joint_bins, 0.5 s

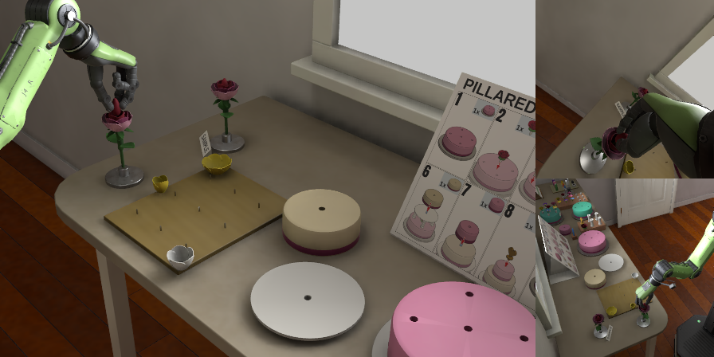R joints 12 8 118 -94 11, 508 -208 167, -1 -1 -100, 98 -18 -1, 7, tips 15 34 124, 24 56 125, 7 57 125, -10 42 57. Torso joints 768. Base. Camera -314 -1122 734, 70 48 -52, 57 -82 0

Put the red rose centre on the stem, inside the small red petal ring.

126 128 125 133 128 0 128 128 128 128 128 128 128 128 128 128 128 128 128 128 128 128
